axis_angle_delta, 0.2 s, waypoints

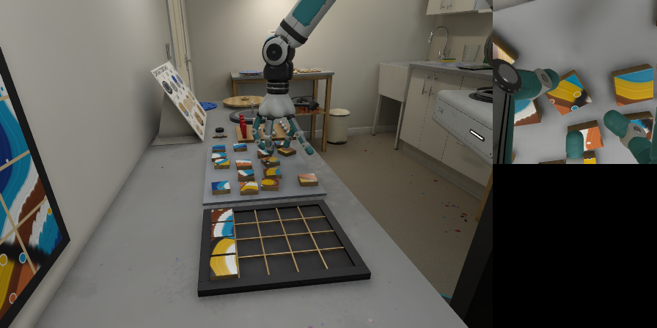R 564 -54 70, 2 3 -100, 74 67 4, 56, tips 0 -35 147, 109 -35 133, 21 30 146, -21 29 147, -112 -36 130. Camera 451 714 364, 23 -88 -41, -97 -24 -4

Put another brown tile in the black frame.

position: -1.3 -5.6 -0.2; rotation: -0.29 0.16 0.94 4.8; gripper: 5.6; thumb: 0.0 0.0 0.0; index: 0.4 -0.1 -0.4; middle: 0.0 0.0 0.0; ring: 0.0 0.0 0.0; little: -0.2 0.0 -0.2
